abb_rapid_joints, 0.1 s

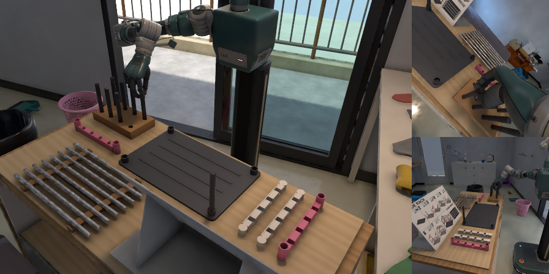R joints 62 59 -51 134 60 -86 50, 452 -135 934, 0 0 -100, 96 27 0, 9, tips 15 34 125, 24 57 126, 6 60 126, -10 40 64, -21 39 57. Torso joints 598. Base. Camera 1198 722 1536, -65 -49 -58, -61 79 2
MoveAbsJ [62.1,59.5,-51.3,133.9,60.5,-86.4,49.8], vmax, fine, tool0;
g_MoveTo 9.3;
Set_thumb [15.0,34.2,124.5];
Set_index [24.2,57.4,126.1];
Set_middle [6.1,59.7,125.5];
Set_ring [-9.5,40.4,63.6];
Set_little [-20.9,39.5,57.5];
Set_torso [598.2];
Set_base [0.0,0.0,0.0];

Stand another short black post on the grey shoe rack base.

MoveAbsJ [64.1,59.0,-50.2,133.5,62.7,-88.1,49.6], vmax, fine, tool0;
g_MoveTo 0.0;
Set_thumb [15.3,37.5,124.2];
Set_index [24.1,55.0,125.1];
Set_middle [6.1,58.6,124.8];
Set_ring [-9.6,40.4,63.3];
Set_little [-20.7,39.4,56.9];
Set_base [0.0,-0.1,0.0];
